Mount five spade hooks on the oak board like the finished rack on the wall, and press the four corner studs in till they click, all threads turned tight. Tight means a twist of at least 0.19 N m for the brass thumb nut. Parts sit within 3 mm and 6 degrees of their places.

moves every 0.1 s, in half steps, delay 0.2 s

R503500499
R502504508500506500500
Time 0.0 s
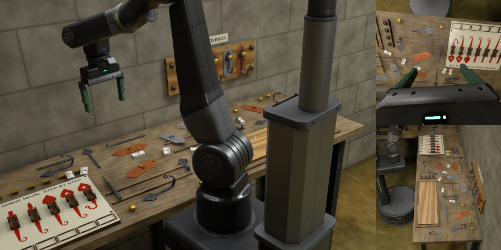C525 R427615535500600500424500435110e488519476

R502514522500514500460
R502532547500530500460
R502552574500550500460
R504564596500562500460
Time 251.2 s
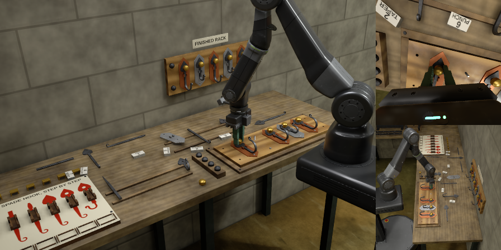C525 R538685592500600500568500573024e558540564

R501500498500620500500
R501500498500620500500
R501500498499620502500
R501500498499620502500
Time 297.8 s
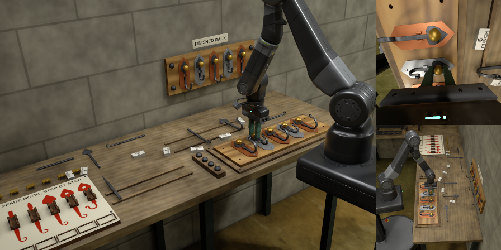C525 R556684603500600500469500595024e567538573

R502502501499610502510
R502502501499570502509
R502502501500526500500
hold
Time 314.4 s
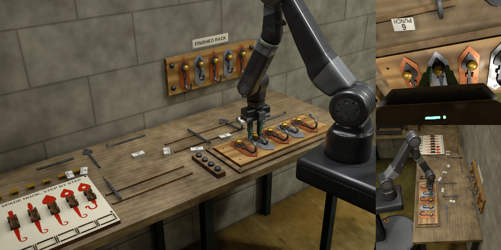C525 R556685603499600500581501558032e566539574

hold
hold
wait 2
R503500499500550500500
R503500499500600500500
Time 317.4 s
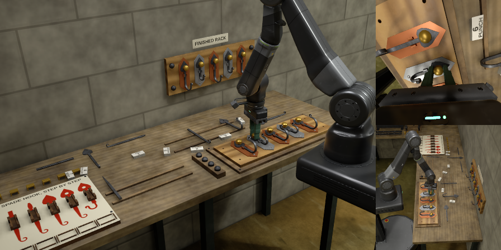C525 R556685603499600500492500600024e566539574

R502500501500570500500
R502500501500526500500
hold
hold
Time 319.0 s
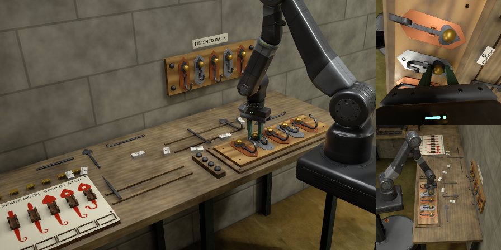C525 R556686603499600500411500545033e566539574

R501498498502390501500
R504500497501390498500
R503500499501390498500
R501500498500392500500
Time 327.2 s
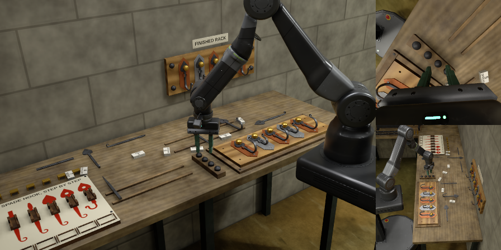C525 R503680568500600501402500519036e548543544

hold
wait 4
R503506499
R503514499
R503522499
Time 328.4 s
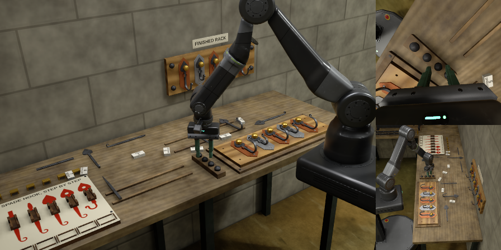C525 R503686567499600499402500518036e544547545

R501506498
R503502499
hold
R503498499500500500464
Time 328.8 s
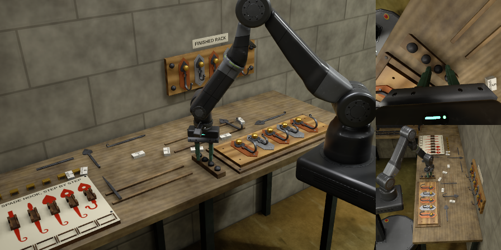C525 R503688567500600500402500518036e543548545

hold
R502498501
hold
hold
hold
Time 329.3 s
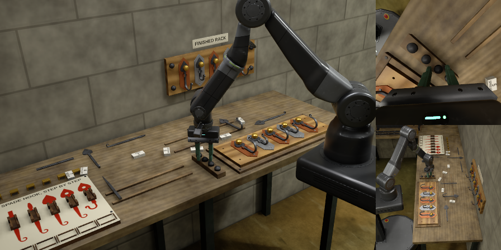C525 R503688567500600500402500518022e542548545

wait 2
R503484499
R505466503
R517446514
R533438532
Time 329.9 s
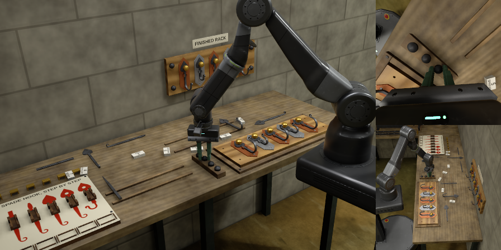C525 R503685568500600500402500518021e545546544

R559454562
R578480586
R576504583
R559520562
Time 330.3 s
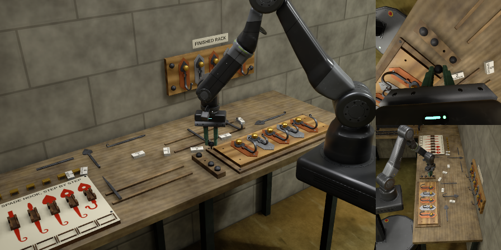C525 R515676580499600499402500518021e555538551

R535526533
R512524511
R502514501
hold
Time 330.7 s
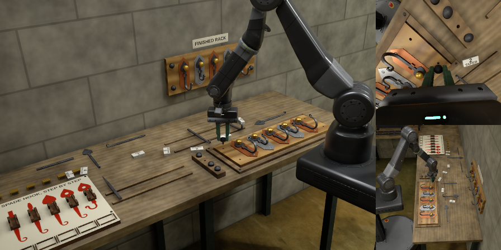C525 R523681589500600500402500518021e555540558

hold
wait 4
R504500497
R502502496
R502506496
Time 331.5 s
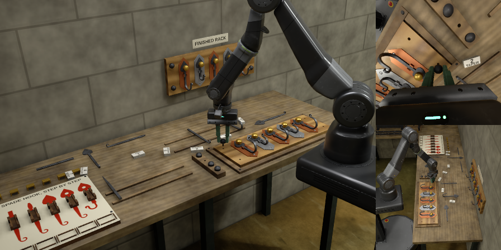C525 R523681589500600500402500518021e554541558

R501508498
R503508499
R503508499
R503508499
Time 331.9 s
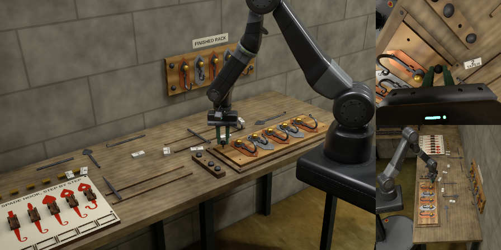C525 R522683588500600500402500518021e553542559

R502508501
R502508501
R503508499
R501508498
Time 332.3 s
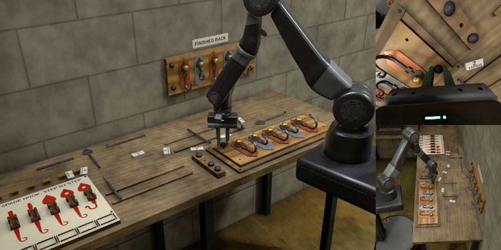C525 R522685589500600500402500518021e552544559

R501510498
R503510499
R503508499
R503498499
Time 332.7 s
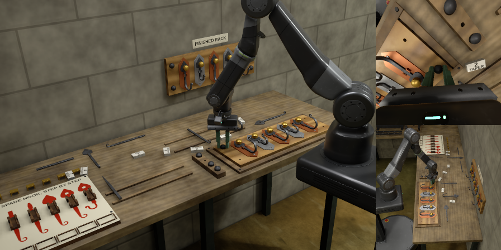C525 R522687588500600500402500518021e550545560

hold
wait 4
R502504501
R503510499
R503514499
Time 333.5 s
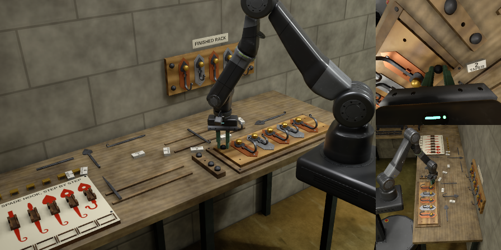C525 R522687588500600500402500518021e550545560

R503518499
hold
hold
R503516499
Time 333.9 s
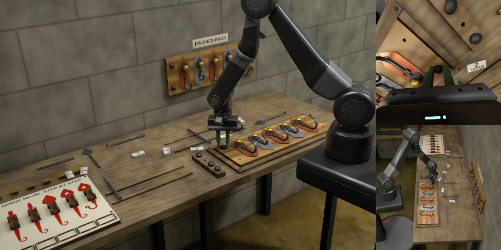C525 R522688588499600500402499518022e550545560

hold
R503514499500500500510
R503508499500500500508
R503502499
hold
R503496499
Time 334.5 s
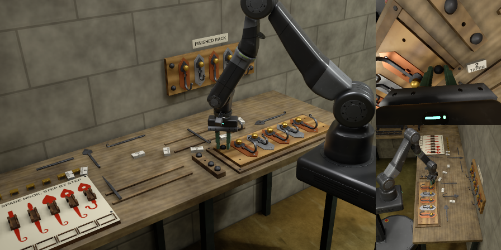C525 R522688588500600500402500518031e550546560

R503488499
R502480501
R502480501
R502482501
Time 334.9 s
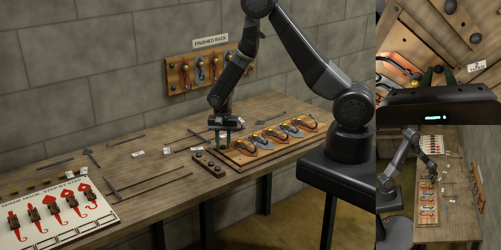C525 R522686588500600500402500518029e551544560

R503490499498500499500
hold
hold
R500498500502500501471
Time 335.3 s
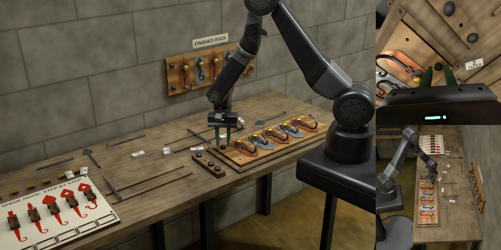C525 R523684589500600499402500518029e552543559

hold
R503498499
hold
hold
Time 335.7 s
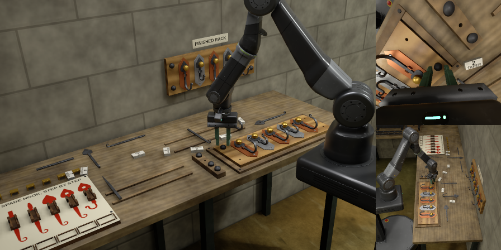C525 R522684589500600500402500518010e552543559

hold
hold
R503504499
R503508499
R503510499
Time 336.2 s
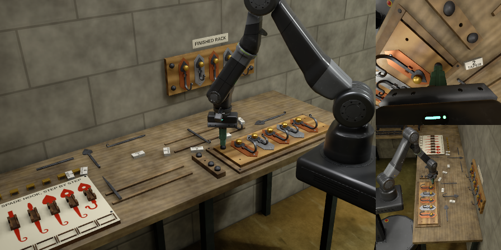C525 R522685589500600500402500518000e552543559

R503514499
R503520499
R503522499
R503522499
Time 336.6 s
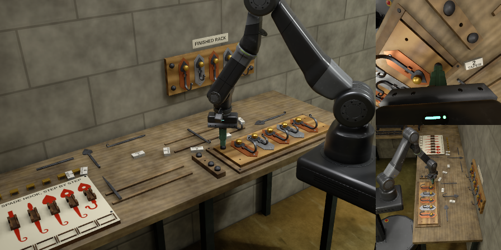C525 R522685589499600500402499518000e552543559

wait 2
R501508498
R499494497
R485468490
R463448480500500500536
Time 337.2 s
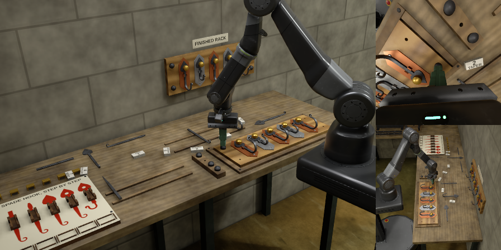C525 R522685589500600500402500518000e552543559

R429456463
R406480451
R410498453
R432508462499502502500
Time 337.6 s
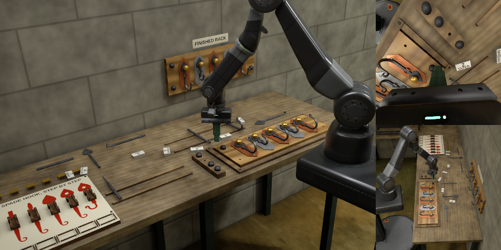C525 R511677583500600500402500518010e551542552

R461514479
R488516493
R502510501
hold
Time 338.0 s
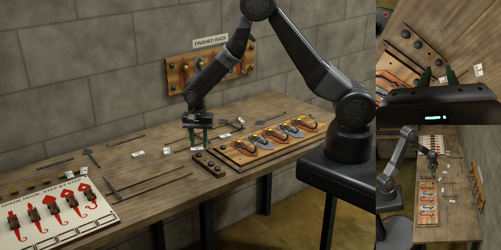C525 R498679576500600500402500519036e546546549

R503500499500500500500
hold
hold
hold
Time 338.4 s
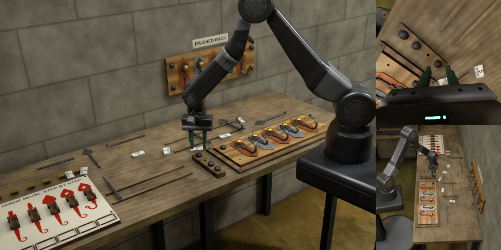C525 R498680576500600500402500519036e545546549

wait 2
R503504499
R503512499
R503520499500498500500
R503524499
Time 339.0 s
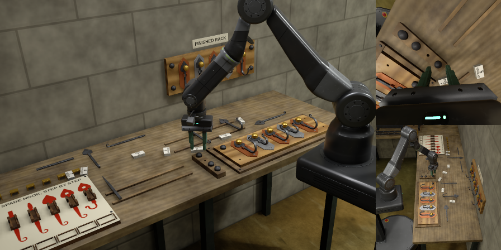C525 R498682576500600500402500519036e544547549

R503524499
R504520500
R503512499
R503506499
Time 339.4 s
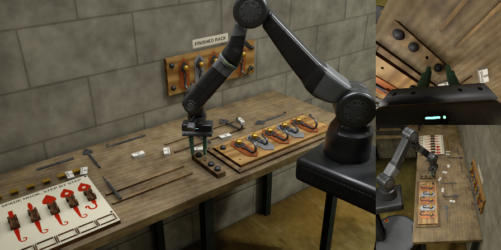C525 R498687576500600500402500518036e541550550

hold
hold
R503498499500500500464
hold
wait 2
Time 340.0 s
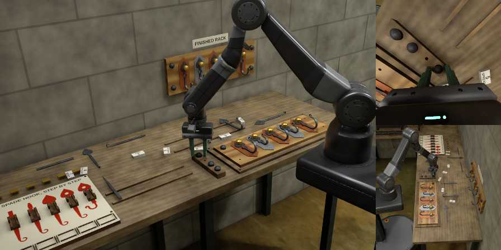C525 R498688576500600500402500518036e541551550

hold
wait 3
R502484501
R505464503
R520444509
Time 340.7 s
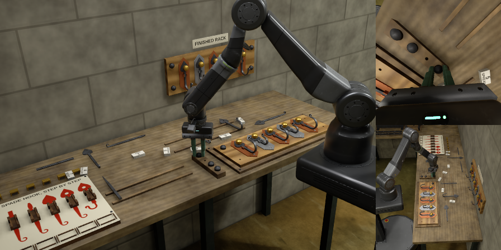C525 R498688576500600500402500518021e541550550

R541432520
R572440540
R597458556
R611478563
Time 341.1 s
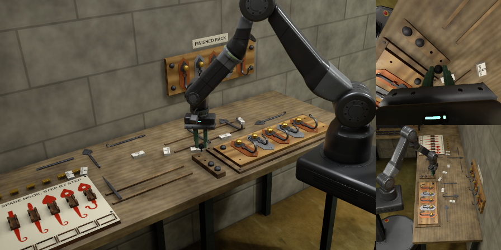C525 R504676579500600500402500518021e552541551

R615490565
R615496565
R616498566
R616498566
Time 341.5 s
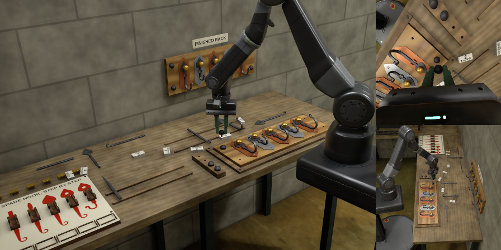C525 R527671593499600499402500518021e565534560

R615500565
R615500565
R615500565
R615500565
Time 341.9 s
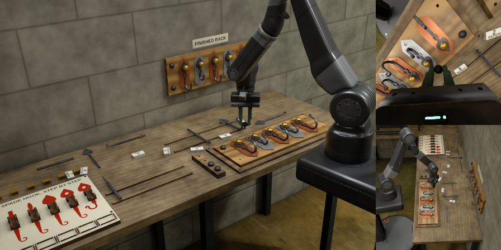C525 R552671608499600499402499518021e576532570

R616500566
R615500568
R614500567
R615502565
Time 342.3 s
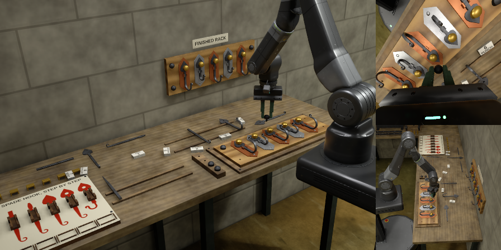C525 R577671622499600499402499518021e589532581

R615504565
R614508567
R610516565
R592528553
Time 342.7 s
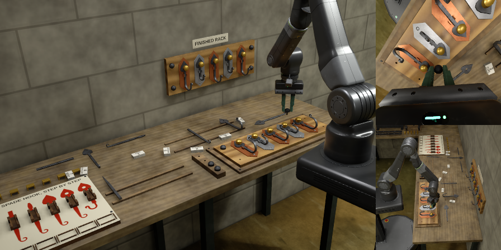C525 R601672637499600499402499518021e602534591

R566536538
R534536521
R512528507
R501514498
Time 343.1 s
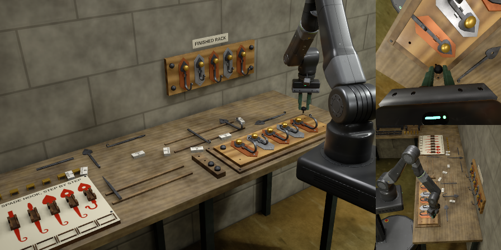C525 R619679647499600499402500518021e609541601

R499504497
hold
hold
hold
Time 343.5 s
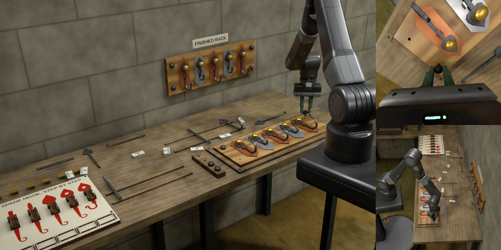C525 R619682647500600500402500518021e609542603

hold
R497498496
hold
hold
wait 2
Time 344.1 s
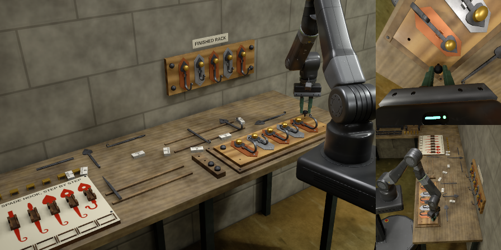C525 R619682647500600500402500518021e609542603

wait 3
R499502497
R499506497
R499508497
R499506497
R499506497
R499508497
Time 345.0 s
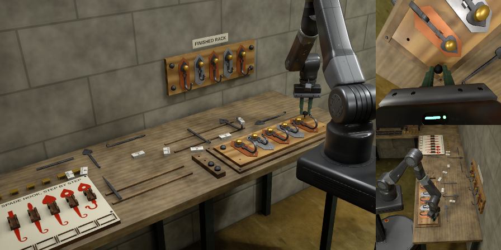C525 R619683647500600499402500518021e609543604

R499510497
R499508497
R499508497
R499508497
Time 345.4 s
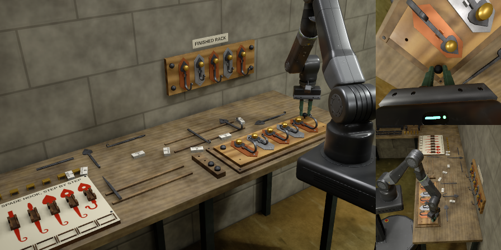C525 R619686647500600500402500518021e609545606

R501508498
R501504498
R499502497
R499500497
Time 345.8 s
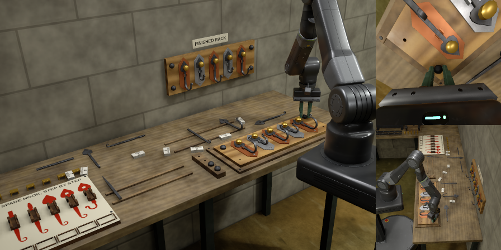C525 R619688647500600499402500518021e608546607

hold
hold
R499500497500500500510
R499500497500500500508
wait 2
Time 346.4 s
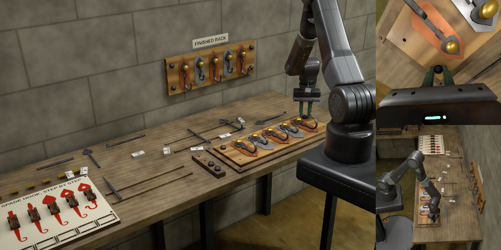C525 R619688647500600500402500518031e608546607

R501494498
R501486498
R499482497
R499482497
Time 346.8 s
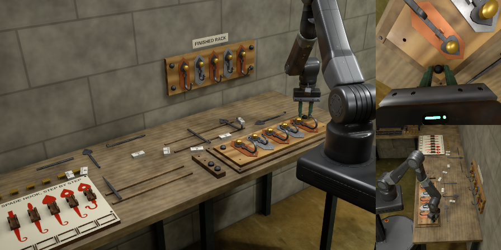C525 R619687647500600499402500518029e609545606

R499486497
R501492498
hold
hold
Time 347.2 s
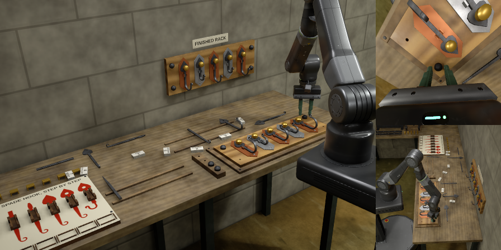C525 R619684647500600499402500518029e609544605

R499498497502500501471
hold
R499498497500500500500
hold
hold
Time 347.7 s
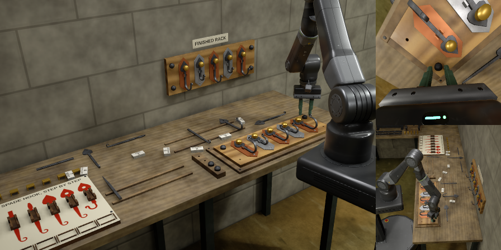C525 R619684647499600500402499518010e609544604

hold
R499502497
R499506497
R501508498
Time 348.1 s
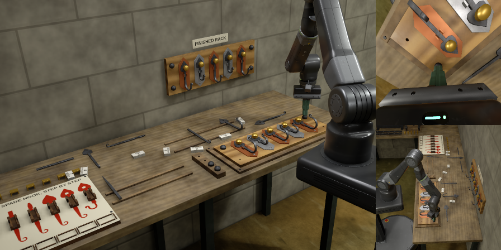C525 R619684647500600500402500518000e609544605

R501510498
R499516497
R499520497
R499520497
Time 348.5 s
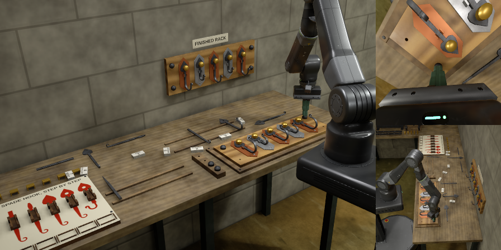C525 R619685647500600500402500518000e609544605

hold
hold
R499504497
R497484496
R486450488
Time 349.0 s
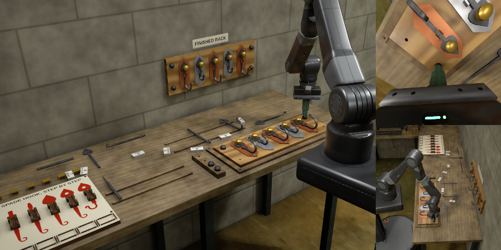C525 R619685647500600500402500518000e609544605

R470420472500500500536
R441424449
R415444430
R400466420
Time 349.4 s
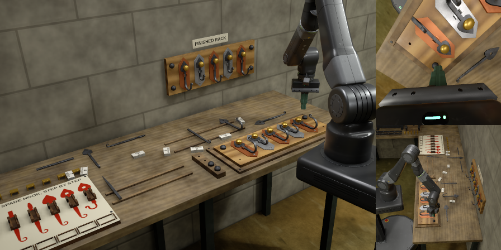C525 R612672642500600500402500518000e606535593

R396482415
R393492416
R393498416
R394500414
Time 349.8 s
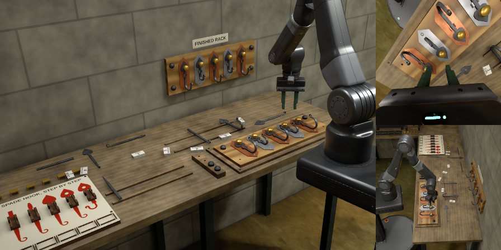C525 R590667624500600500402500518036e595528578

R394500414
R393498416
R392498413
R392500413499502502500
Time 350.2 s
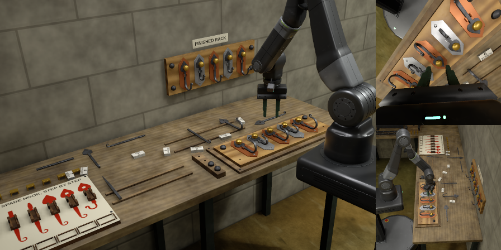C525 R567667606500600500402500518036e585527566

R393500416
R393500416
R393500416
R393500416
